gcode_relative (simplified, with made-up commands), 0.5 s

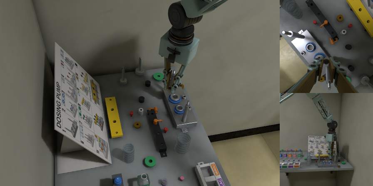R 335 -766 108, 2 -2 -100, 70 -71 2, 18. Base. Camera 658 -42 885, -18 -66 -73, -98 22 4

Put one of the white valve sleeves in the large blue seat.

G91 G1 X-19.8 Y9.6 Z-1.9 A0.0 B0.0 C0.0 S14.3
